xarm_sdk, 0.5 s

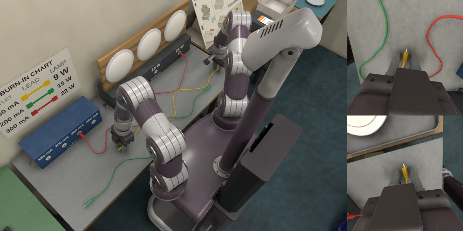R 312 -522 14, -1 -18 -98, -100 6 0, 30. L 348 159 14, 0 17 -99, 100 -5 0, 30. Base. Camera -131 469 1118, 32 -45 -84, -76 -65 6
right.set_servo_cartesian([311.7, -522.0, 14.3, 180.0, -10.3, -93.3])
right.set_gripper_position(268)
left.set_servo_cartesian([348.3, 159.4, 14.3, -179.7, -9.7, 87.4])
left.set_gripper_position(267)
base.move(0.0, 0.0, 0.0)

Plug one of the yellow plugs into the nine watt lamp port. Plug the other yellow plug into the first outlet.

right.set_servo_cartesian([312.0, -521.5, 13.1, 179.9, -10.3, -93.3])
right.set_gripper_position(0)
left.set_servo_cartesian([348.3, 159.0, 14.3, -179.7, -9.7, 87.3])
left.set_gripper_position(0)
base.move(-0.2, 0.0, 0.0)
